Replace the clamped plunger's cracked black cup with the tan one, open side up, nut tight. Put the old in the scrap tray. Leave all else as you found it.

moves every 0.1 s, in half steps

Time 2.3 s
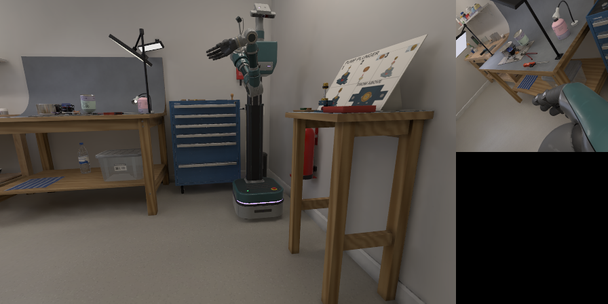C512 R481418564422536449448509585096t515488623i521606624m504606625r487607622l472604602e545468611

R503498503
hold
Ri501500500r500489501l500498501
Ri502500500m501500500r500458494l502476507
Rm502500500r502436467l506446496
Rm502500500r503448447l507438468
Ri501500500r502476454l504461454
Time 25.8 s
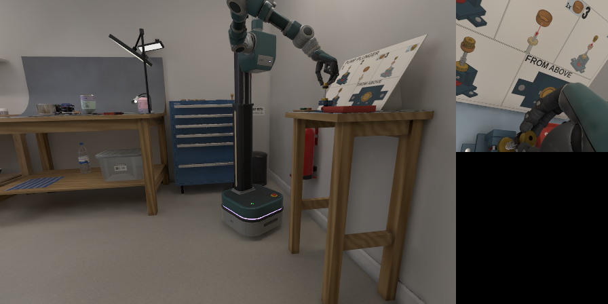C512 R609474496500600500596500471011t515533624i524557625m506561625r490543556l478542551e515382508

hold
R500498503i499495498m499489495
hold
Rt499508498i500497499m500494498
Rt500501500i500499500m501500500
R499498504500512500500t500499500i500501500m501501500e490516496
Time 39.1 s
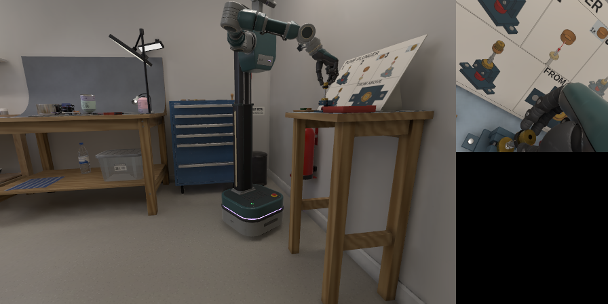C512 R608474496500600500600500504014t515533625i524561626m506563626r490541566l479539560e507401506

R499500501499444501500t500506498i499499499m500496499e520542499
R499500501500428500500t501513496i499496498m500493498r500500497l500500498
R499498501500412500500t501518494i498494497m500490496l501500497
R499498501499396499500t501518494i499492497m499490496r500500497
R500498503499386499500r500500497l501501497
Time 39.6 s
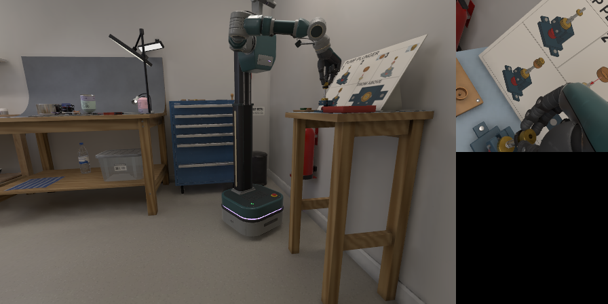C512 R608474495500600500577500564011t516535624i524560625m506563626r490541563l479539557e517410506

R500498503500384500500m499489496r500500497
R500498503499384501500l501500498
R500498503499384501500r500500497l500500498
R500498503497384500500
R499500504496384502500t499517494r500501497l500500498
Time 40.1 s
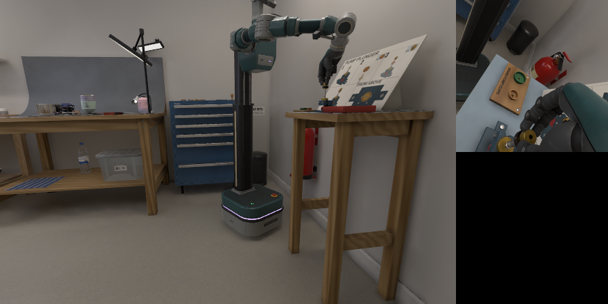C512 R608474495501600501488499599010t516535624i524559625m505562625r490541559l479540554e547412511

R499500504496384502500
R499498504497384503500m501491496r500501498l500501498
R502498504496384502500
R500498506496384502500
R499498504496384502500t498518494i498495499r499501499l500501499
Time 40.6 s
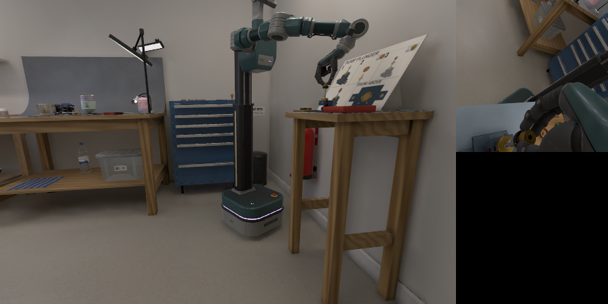C512 R609474495501600501410501545011t517534625i524558624m507561625r490542557l478541552e560407518

R499500504496384502500
R499500504496384502500e478458486
R500500506497384500500
R499500504497384500500
R499500504497382500500
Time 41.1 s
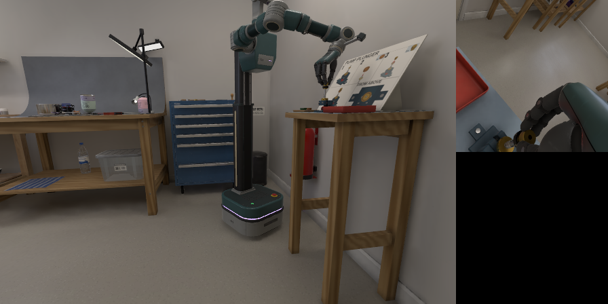C512 R609474495500600501414500449011t517534625i523559625m507561625r490542556l478542551e554397514

R499500504497382500500
R499500504499384499500t497518494m499492497r500501499e423476475
R499500504499384499500
R496500504499384499500
R496500504499384499500
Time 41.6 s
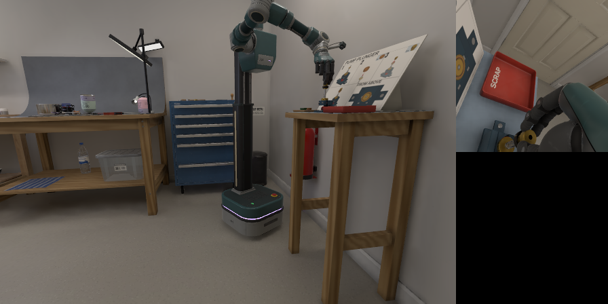C512 R609474496499600501496501400011t516534625i523559625m506562626r490543556l478542551e535390508

R496500504499384499500
R497500503499382499500t496517493m500491496e406486494
R497500503500384497500
R497498503500402497500
R496498502500424497500e469478505
